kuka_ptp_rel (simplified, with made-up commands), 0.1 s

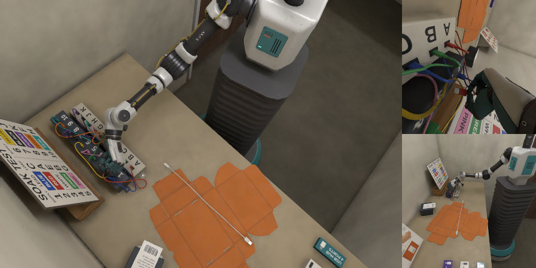R joints 29 22 64 72 -43 -136, 669 -347 937, 89 -22 -41, 22 97 -5, 0, tips 14 39 106, 19 52 108, 7 44 64, -10 42 57, -22 41 52. Torso joints 458. Base. Camera 819 22 2041, -40 -10 -91, -46 88 11

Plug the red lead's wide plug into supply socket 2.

PTP_REL {A1 -0.83, A2 0.33, A3 2.36, A4 -1.03, A5 -0.59, A6 2.05}
